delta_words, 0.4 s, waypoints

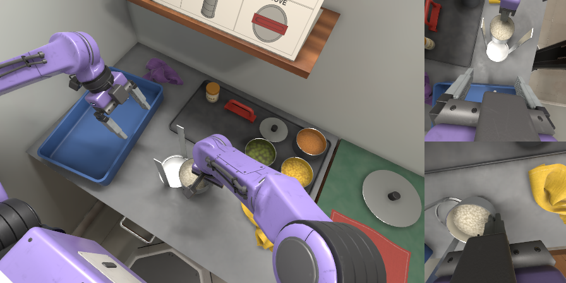R 22 729 232, 0 100 0, 89 0 -46, 3. L -188 575 352, 38 90 -20, -47 0 -88, 94. Base. Camera 798, 4 89 45, 100 -4 0

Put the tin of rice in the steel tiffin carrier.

R left 21 away 11 ccw 1 close 3 L right 0 open 1 B500500500
